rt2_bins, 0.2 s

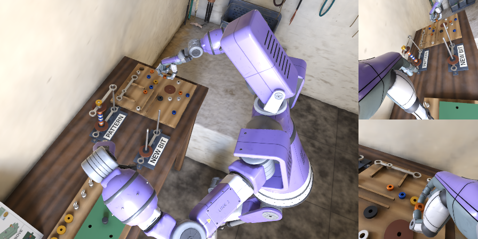R 524 -323 59, 1 37 -93, 100 -3 0, 7, tips 18 31 106, 18 61 108, 7 44 68, -10 41 60. L 479 326 266, 0 0 -100, -47 88 0, 96, tips 15 12 123, 21 -106 124, 4 -106 125, -13 -107 122. Base. Camera 214 745 1156, 11 -61 -78, -93 -34 13

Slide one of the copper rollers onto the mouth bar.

0 125 160 148 128 128 128 243 128 128 128 128 128 128 128 128 128 128 128 128 128 128 128 128 128 128 0 128 128 128 128 128 128 128 128 128 128 128 128 128 128 128
